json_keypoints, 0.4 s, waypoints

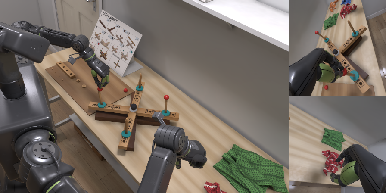R 460 -342 320, -1 0 -100, 100 -4 -1, 22, tips 15 21 124, 15 73 125, 7 44 74, -9 40 66, -21 39 59. L 372 250 212, 0 0 -100, -66 75 0, 0, tips 15 -40 125, 24 -52 126, 6 -53 125, -10 -40 66, -21 -39 59. Base. Camera 74 -659 1023, 39 63 -67, 89 -45 9
{"right": {"points": [460.7, -341.7, 439.6, 438.9, -340.8, 319.7, 480.9, -342.5, 319.4], "thumb": [14.9, 21.2, 124.3], "index": [15.3, 72.5, 125.4], "middle": [6.6, 44.0, 73.8], "ring": [-9.5, 39.8, 66.0], "little": [-21.3, 38.8, 59.4]}, "left": {"points": [371.9, 250.0, 332.4, 365.4, 257.8, 212.4, 378.6, 242.7, 212.4], "thumb": [14.7, -39.9, 124.6], "index": [24.1, -52.1, 126.0], "middle": [6.1, -53.0, 125.3], "ring": [-9.8, -40.4, 65.9], "little": [-21.3, -39.0, 59.3]}, "base": [0.0, 0.0, 0.000]}

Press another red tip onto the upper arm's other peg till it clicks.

{"right": {"points": [460.4, -342.0, 439.6, 438.7, -341.1, 319.8, 480.4, -342.8, 319.5], "thumb": [15.5, 21.6, 124.4], "index": [15.2, 72.7, 125.4], "middle": [6.6, 44.1, 73.7], "ring": [-9.5, 39.8, 66.1], "little": [-21.5, 38.9, 58.8]}, "left": {"points": [370.6, 250.8, 321.9, 364.0, 258.7, 201.9, 377.2, 243.6, 201.9], "thumb": [18.1, -66.6, 112.6], "index": [20.4, -37.3, 119.9], "middle": [5.0, -40.7, 118.8], "ring": [-9.8, -40.4, 63.4], "little": [-20.8, -39.0, 56.2]}, "base": [0.0, -0.1, 0.000]}
